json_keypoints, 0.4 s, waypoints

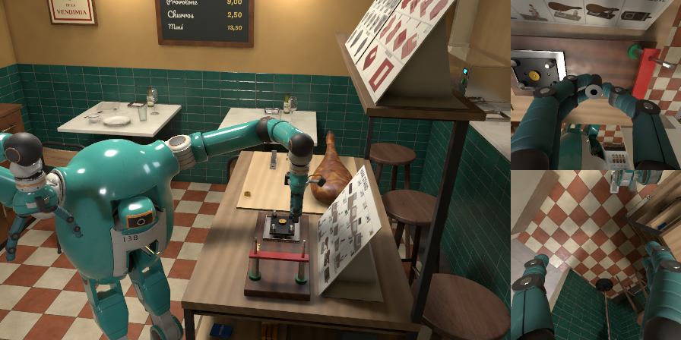R 301 -321 1194, 0 0 -100, 0 100 0, 126, tips 0 -75 146, 12 74 147, -12 74 147. L 493 355 1086, -1 -1 -100, 65 -76 0, 11, tips 0 15 145, 12 -13 147, -12 -14 147. Base. Camera 1229 -524 1767, -66 62 -42, 68 73 1
{"right": {"points": [300.8, -320.0, 1313.8, 301.0, -393.6, 1194.2, 300.8, -247.5, 1193.5], "thumb": [0.0, -74.9, 145.6], "index": [11.5, 73.7, 146.7], "middle": [-11.5, 73.7, 146.7]}, "left": {"points": [493.7, 355.7, 1206.1, 503.0, 342.9, 1086.1, 482.9, 366.4, 1086.0], "thumb": [0.0, 14.7, 144.8], "index": [11.5, -13.1, 146.5], "middle": [-11.5, -13.8, 146.6]}, "base": [0.0, 0.0, 0.000]}

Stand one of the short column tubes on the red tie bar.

{"right": {"points": [300.6, -320.4, 1313.9, 300.8, -393.9, 1194.1, 300.6, -247.8, 1193.7], "index": [11.5, 73.6, 146.8], "middle": [-11.5, 73.6, 146.8]}, "left": {"points": [562.5, 269.7, 1223.8, 569.5, 261.3, 1103.9, 556.4, 276.4, 1103.8], "thumb": [0.0, 4.6, 140.7], "index": [11.5, -5.6, 143.9], "middle": [-11.5, -5.3, 143.7]}}
